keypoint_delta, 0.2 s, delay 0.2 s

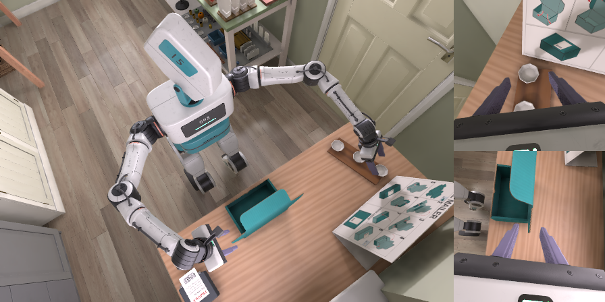R -75 929 60, 38 90 19, 48 -2 -88, 50. L 592 1096 397, 51 81 -28, -49 0 -87, 90. Base. Camera 1954, -8 91 40, 100 9 0

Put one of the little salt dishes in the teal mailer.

R500500500 L521531492 B500500500
